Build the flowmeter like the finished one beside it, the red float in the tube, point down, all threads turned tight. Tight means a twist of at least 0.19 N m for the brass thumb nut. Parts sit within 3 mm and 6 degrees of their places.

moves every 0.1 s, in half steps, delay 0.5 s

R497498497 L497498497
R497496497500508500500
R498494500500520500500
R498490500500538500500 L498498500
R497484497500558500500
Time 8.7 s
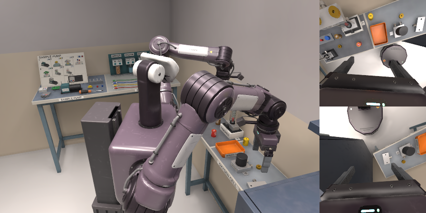C527 R587641410500600500512500599110e522552358 L572636509500600500488500401110e496561508

R497480497500570498500
R499480498500574498500
R499482498500562500500 L497498497
R498488500500542500500
R496494499500524500500
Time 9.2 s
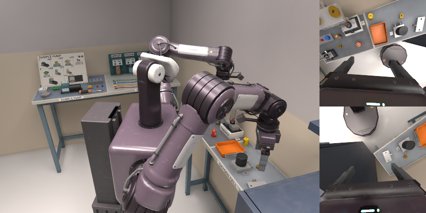C527 R586640410500600500533500594110e522552358 L572636509500600500488500401110e496561508

hold
hold
hold
hold
hold
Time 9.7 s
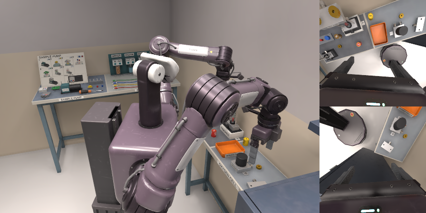C527 R587636410500600500577500563110e524553355 L572636509500600500488500401110e496561508

R497498495
R495498495
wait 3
R498498500 B500501501
B500505502
B499510504
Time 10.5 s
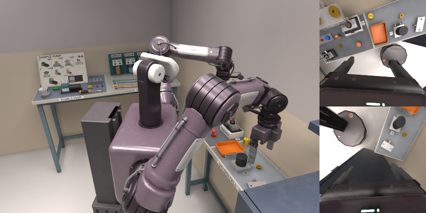C527 R586635410500600500578500562110e524553355 L572636509500600500488500401110e496561508

B499516506
B499521509
B499526511
B498530512
B498534514
B498538516
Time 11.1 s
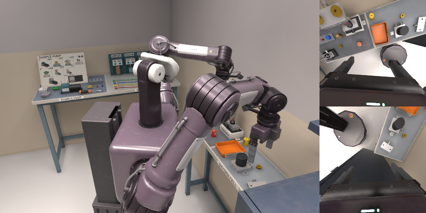C527 R586635411500600500578500562110e525553358 L572635510500600500489500401110e495561510

B497541517
B497545519
B497548520
B496551521
B496554522
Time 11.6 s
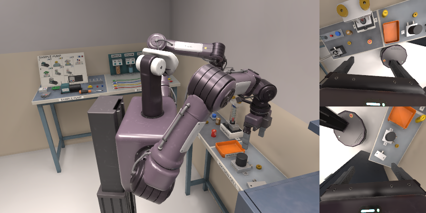C527 R587635432500600500575500566110e527553375 L568636531500600500493500400110e492561526

B496556524
B496557524
B496557524
B496558524
B496559525
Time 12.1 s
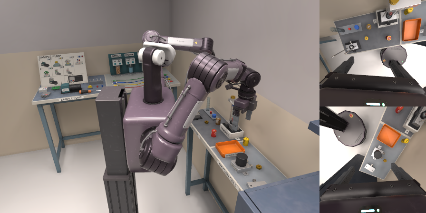C527 R585635466500600500570500571110e530553404 L559636563500600500501500400110e483561552

B496559524
B496558524
B496557524
B496555523
B496553522
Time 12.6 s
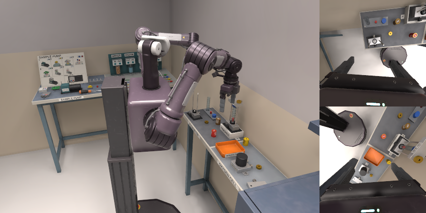C527 R580635507500600500563500577110e531553441 L545636602500600500510500400110e470561584

B497550521
B497548520
B497545519
B497541517
B498537516
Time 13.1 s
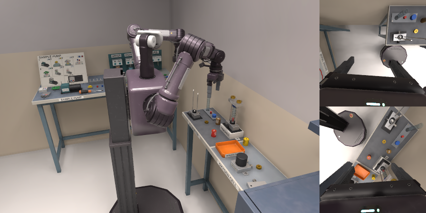C527 R571635549500600500556500583110e528553478 L527636639500600500519500402110e454561615

B498534514
B498530512
B498525510
B499520509
B500515507
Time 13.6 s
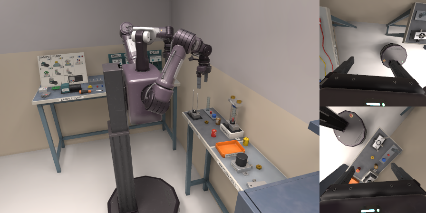C527 R560635582500600500549500587110e523553507 L510636669500600500526500404110e440561638

B500510504
hold
hold
hold
hold
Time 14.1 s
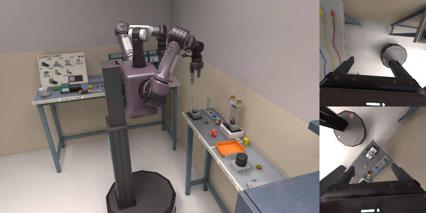C527 R553635601500600500545500589110e519553525 L498636685500600500531500405110e430561652

hold
hold
hold
R499500496 L499498496
Re507492504 Le502494509
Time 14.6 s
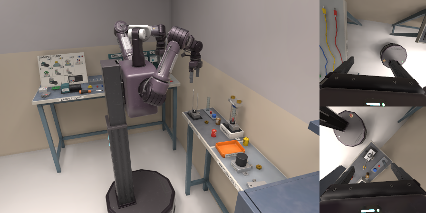C527 R552635603500600500545500589110e519553528 L497635687500600500531500405110e428561654

Re511486505 Le501488513
Re513484507 L499500498e500486515
Re513484507 Le500486515
R499500498e515480508 L499500498e500482516
Re516476508 Le501480519
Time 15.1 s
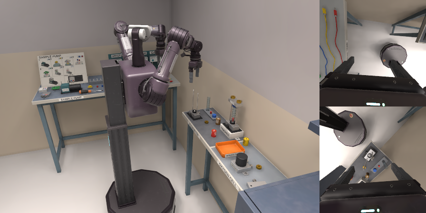C527 R552635604500600500545500589110e519553528 L497636688500600500531500405110e428561654

Re518474511 Le501478519
Re518476511 Le503476519
Re517476513 Le503476519
Re517476513 Le503476519
Re515476512 Le506476518
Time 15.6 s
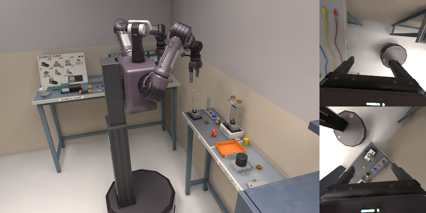C527 R552635604500600500545500589110e522548529 L497636688500600500531500405110e427557658

Re515476512 Le506476518
Re515476514 Le506476518
Re515476514 Le508476518
Re513480514 L497498497e508478517
R499498498e511484513 Le507480514
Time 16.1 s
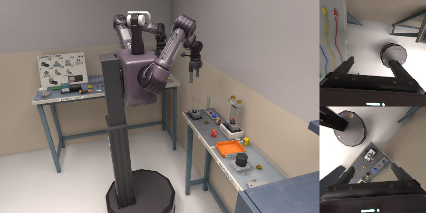C527 R552636604500600500545500589110e526540530 L497636688500600500531500405110e427550662

Re510488511 Le507484512
Re508490510 L499496498e508488510
Le506492508
R499496498 L499496498
hold
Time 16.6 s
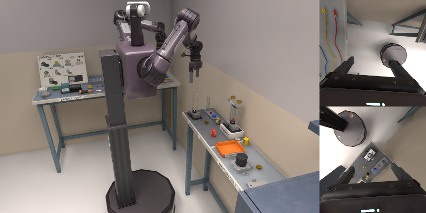C527 R552636604500600500545500589110e530533533 L497636688500600500531500405110e428543666

hold
hold
R502502484500504500460 L489506495500500500460
R505510470500512500460 L476518490500500500460
R513518450500520500460 L456534485500500500460
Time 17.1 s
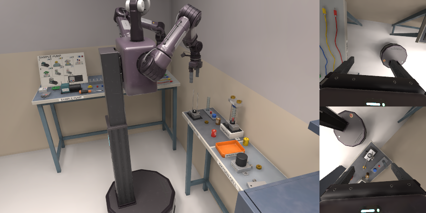C527 R552635604500600500545500589110e532530534 L497636688500600500531500405110e428540668

R518522428500528500460 L439550480e469502490
R521524417500534500467 L429560478500500500460
R524526413500536500500 L425562477502500500460
R526526414500538500500e542524430 L437554480502500500474
R526524414500538500500e552540416 L453544482
R527522412500536500500e549548411 L480540474500500500500
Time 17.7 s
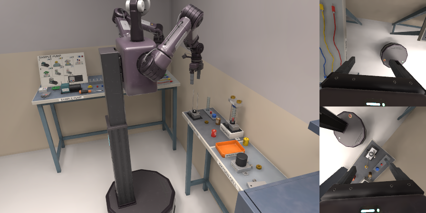C527 R554638598500600500552500585093e534530530 L492640687500600500532500405097e425541667

R527522412500536500500e539548413 L506540460
R527522412500536500500e531554411 L535540445
R527522412498536500500e521554410 L560538433
R527520412498536500500e511556416 L573534432
R526518416498536500500e501544424 L573530434
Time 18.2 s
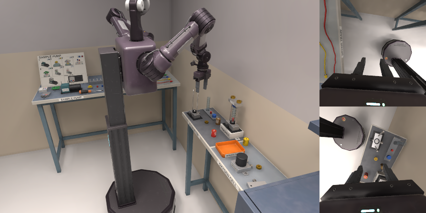C527 R560645575500600500578500562060e545535511 L475656681500600500532500405042e418541663

R518512437500526500500e492522449 L556522450
R510508459500516498500e493514469 L535514468
R506506468500512498500e496516474 L524510477
R505504470500512500500e498520475 L524508477
R508506469500512500500e499524479 L524508477
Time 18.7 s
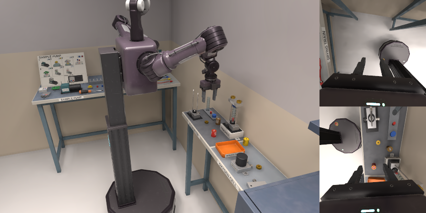C527 R568651551500600500595500532060e552549485 L486667667500600500531500405042e426556676

R510506469500512500500 L524508477e528566505
R509504471500512500500 L524508477e533536506
R506504475500510500500 L524506479e537516507
R504504476500510500500 L519506480e538510505
R504504476500510500500 L519506482e534512504
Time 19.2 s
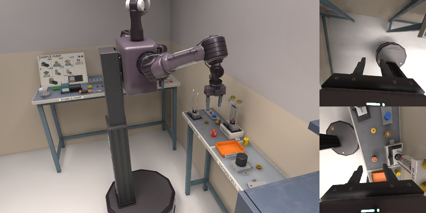C527 R572654539500600500599500514060e551555474 L497672657500600500531500405042e433582684

R506504477500508500500 L519506482e534514503
R506504477500508500500 L519506482e532514502
R506504477498510500500 L519506482e535510501
R509506465498514500500 L527510474e548514500
R517512440500524500500 L553518456e582522496
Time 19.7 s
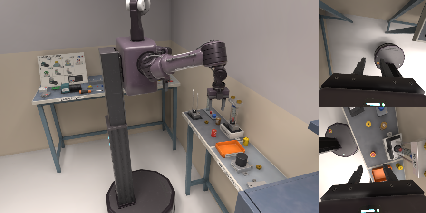C527 R575656532500600500600500503060e549558468 L504674652500600500531500405042e442591685

R525516420500534500500 L573526438e611528487
R529518410500538500500 L582528430e621518477
R529520410500536498500 L576524435500508500500e612500473
R527518412500536498500e470540457 L568510451500528498500e596484471
R524516413500536500500 L565492465500550498500e584464472
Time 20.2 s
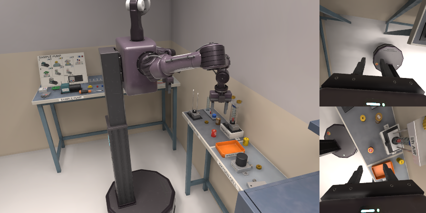C527 R577657525500600499600500493060e547560463 L511677647500600500531500405042e451594686

R524516413500536500500 L571466471498564500500e583438467
R526518416498536500500e490508491 L579448473498572500500e583414459
R527520416498538500500e487526486 L582440471500576498500e579402450
R528518414500538498500 L584438470500578498500e569412441
R525520411500536500500 L585440466500578500500e562426433
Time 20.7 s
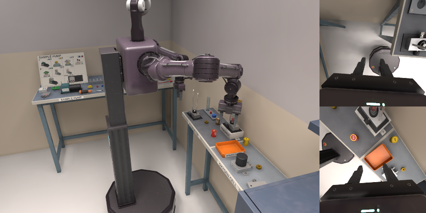C527 R585663501500600500592500460060e538568450 L532683630499600500522500402042e481597680

R526516416498536500500 L581448465500576500500e560444425
R527518418498536500500e507512504 L581456467500572500500e554462425
R526520420500536500500 L572468469498564500500e547478429
R525522418500536500500 L559480472498552500500
R527522418499536498500 L545496478500542498500
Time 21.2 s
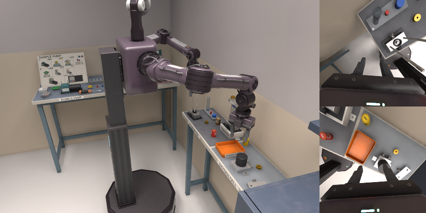C527 R592668480500600500574500433060e531576444 L551672623500600500462500407042e502575668

R524526422499536498500 L531514483500536498500
R523528427498534500500 L517526490500526500500
R518530437498530500500 L507528498500512500500
R515530450499526498500e534538529 L500524502
R509534463499522498500e529544532 L495512503499500498500e502518499
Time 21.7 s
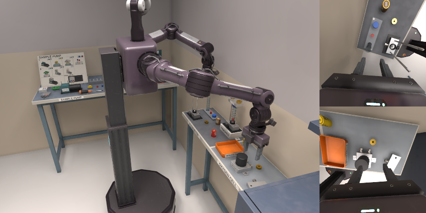C527 R601675454499600501544501410060e533578444 L575660613499600500411499454042e515564649

R502538478500518500500
R500530492 L494498500500500500500
R496520499
R496510501
hold
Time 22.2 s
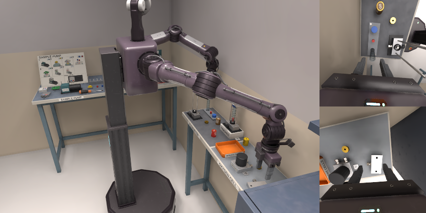C527 R608683435500600500515500401060e540584451 L581666610499600500404499473042e519567643

hold
hold
hold
R495496503
R494494507 L495498503
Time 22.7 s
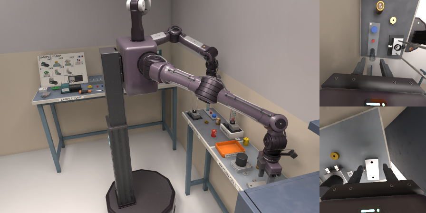C527 R609691431500600500507500400060e544590455 L580666610500600500404500473042e519568643

hold
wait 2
L497506503
L497514505
L497526505
L499534506
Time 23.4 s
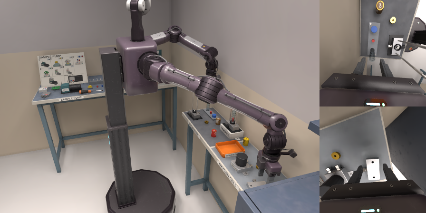C527 R609691432500600500507500400060e543589454 L580666610500600500404500473042e519568644

L497538505
L495536503
L496528501
L498518501500500500475
L498508501
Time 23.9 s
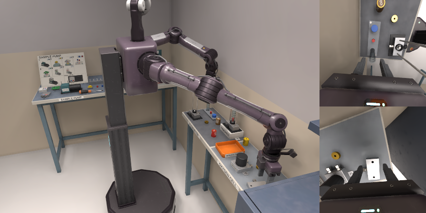C527 R609691432500600500507500400060e543589454 L580671611500600500404500473042e519570644

hold
L496500501
hold
hold
hold
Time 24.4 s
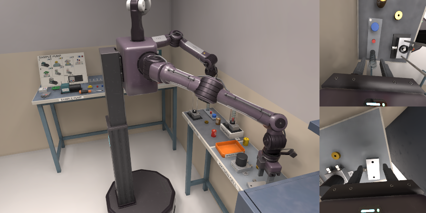C527 R609691432500600500507500400060e543589454 L580679611499600500404499473042e520575643

L498500501500500500496
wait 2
L498486501
L496474501
L488466497500498500500
L476464490
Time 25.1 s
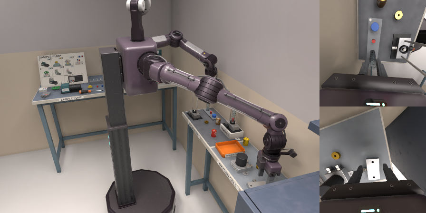C527 R609691432500600500507500400060e543589454 L580679611500600500404500473021e521576643

L454462476500496500500
L434460467e481472524
L425452460500496500500e480468524
L424446460500494500500e481470520
L433450464e484474514
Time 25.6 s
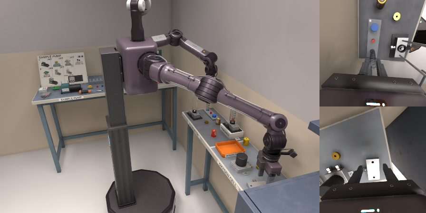C527 R609691432500600500507500400060e543589454 L579675611500600500404500472021e520573644

L445460472500496502500
L462480480
L474500489
L485514494
L494522499
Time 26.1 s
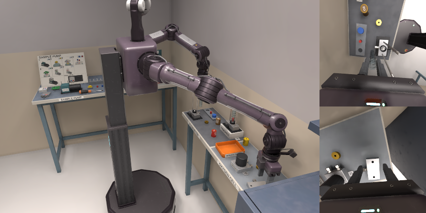C527 R609691432500600500507500400060e543589454 L563662602501600500405501469021e514565651

L498516501
hold
L496498501
hold
L498500501
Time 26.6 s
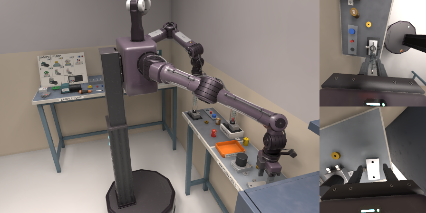C527 R609691432500600500507500400060e543589454 L554659596500600500406500467021e513564652

L498506501500498500500
L498514500
L499522498
L499528498
L499528498
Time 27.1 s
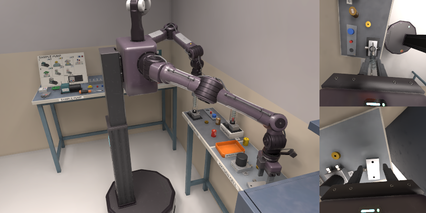C527 R609691432500600500507500400060e543589454 L554661596500600500406500467021e513565652

L496524499
L496520501
L497516503
L498510501
hold
